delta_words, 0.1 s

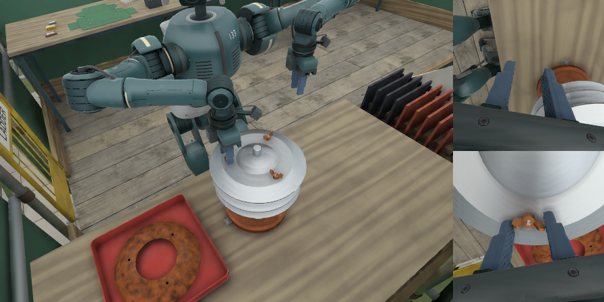R -36 550 497, 0 100 0, 38 0 -92, 36. L 201 512 747, -1 100 -1, 27 -1 -96, 32. Base. Camera 829, -5 73 68, 100 7 0

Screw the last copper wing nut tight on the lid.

R left 4 up 37 near 1 ccw 3 close 6 L left 21 up 1 near 30 ccw 1 B500500500
